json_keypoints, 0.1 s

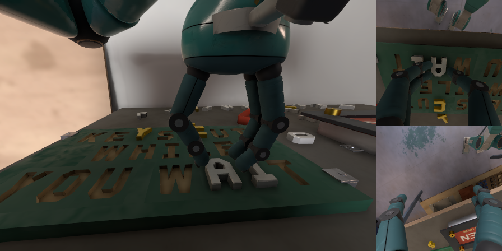R 287 -495 155, 0 -1 -100, 0 100 -1, 126, tips 0 -75 146, 12 74 147, -12 74 147. L 317 38 51, -1 0 -100, -41 91 0, 28, tips 0 23 146, 12 -21 147, -12 -22 147. Base. Camera 184 31 132, 88 32 -34, 34 -94 0
{"right": {"points": [287.7, -493.6, 274.7, 287.2, -567.7, 155.4, 287.1, -421.6, 154.1], "thumb": [0.0, -74.9, 145.6], "index": [11.5, 73.7, 146.7], "middle": [-11.5, 73.7, 146.7]}, "left": {"points": [318.3, 37.9, 171.1, 307.7, 59.7, 51.1, 327.2, 16.1, 51.0], "thumb": [0.0, 23.3, 146.4], "index": [11.5, -21.2, 147.3], "middle": [-11.5, -21.8, 147.2]}, "base": [0.0, 0.0, 0.000]}

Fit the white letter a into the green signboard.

{"right": {"points": [287.6, -493.5, 274.5, 287.1, -567.6, 155.2, 287.1, -421.5, 153.9], "index": [11.5, 73.6, 146.8], "middle": [-11.5, 73.6, 146.8]}, "left": {"points": [328.5, 53.5, 195.5, 309.0, 88.7, 75.6, 346.5, 17.9, 75.4], "thumb": [0.0, 38.1, 145.3], "index": [11.5, -37.5, 146.3], "middle": [-11.5, -37.6, 146.1]}, "base": [0.1, -0.1, 0.000]}
